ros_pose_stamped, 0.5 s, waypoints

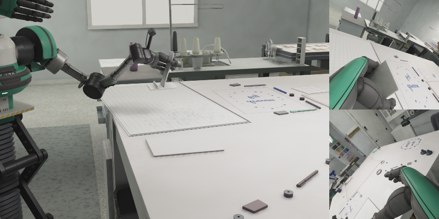R 473 -137 1416, 18 95 -26, 98 -20 -8, 96, tips 15 -12 123, 21 106 124, 4 106 125, -13 107 122, -28 104 102. L 530 538 1149, 64 65 -41, 71 -70 -1, 41, tips 15 -8 124, 21 -71 125, 5 -58 125, -12 -66 121, -27 -82 109. Camera 1470 -989 1446, -53 81 -27, 84 55 -1
right_pose: {position: {x: 0.4725, y: -0.1365, z: 1.4159}, orientation: {x: -0.631, y: -0.484, z: -0.451, w: 0.405}}
right_gripper: {position: 0.0960}
right_thumb: {thumb_x: 0.0150, thumb_y: -0.0121, thumb_z: 0.1230}
right_index: {index_x: 0.0211, index_y: 0.1057, index_z: 0.1242}
right_middle: {middle_x: 0.0040, middle_y: 0.1063, middle_z: 0.1253}
right_ring: {ring_x: -0.0125, ring_y: 0.1067, ring_z: 0.1216}
right_little: {little_x: -0.0281, little_y: 0.1044, little_z: 0.1022}
left_pose: {position: {x: 0.5296, y: 0.5384, z: 1.1490}, orientation: {x: -0.774, y: -0.322, z: -0.501, w: 0.212}}
left_gripper: {position: 0.0407}
left_thumb: {thumb_x: 0.0153, thumb_y: -0.0083, thumb_z: 0.1240}
left_index: {index_x: 0.0209, index_y: -0.0707, index_z: 0.1248}
left_middle: {middle_x: 0.0045, middle_y: -0.0575, middle_z: 0.1249}
left_ring: {ring_x: -0.0120, ring_y: -0.0664, ring_z: 0.1214}
left_little: {little_x: -0.0272, little_y: -0.0819, little_z: 0.1088}

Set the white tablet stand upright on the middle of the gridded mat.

right_pose: {position: {x: 0.4724, y: -0.1371, z: 1.4159}, orientation: {x: -0.631, y: -0.484, z: -0.451, w: 0.406}}
right_thumb: {thumb_x: 0.0149, thumb_y: -0.0120, thumb_z: 0.1231}
right_index: {index_x: 0.0211, index_y: 0.1056, index_z: 0.1243}
right_ring: {ring_x: -0.0126, ring_y: 0.1067, ring_z: 0.1216}
left_pose: {position: {x: 0.4485, y: 0.6302, z: 1.1210}, orientation: {x: -0.709, y: -0.448, z: -0.459, w: 0.294}}
left_gripper: {position: 0.0260}
left_thumb: {thumb_x: 0.0153, thumb_y: -0.0214, thumb_z: 0.1240}
left_index: {index_x: 0.0209, index_y: -0.0658, index_z: 0.1244}
left_middle: {middle_x: 0.0038, middle_y: -0.0549, middle_z: 0.1243}
left_ring: {ring_x: -0.0126, ring_y: -0.0646, ring_z: 0.1207}
left_little: {little_x: -0.0265, little_y: -0.0794, little_z: 0.1088}
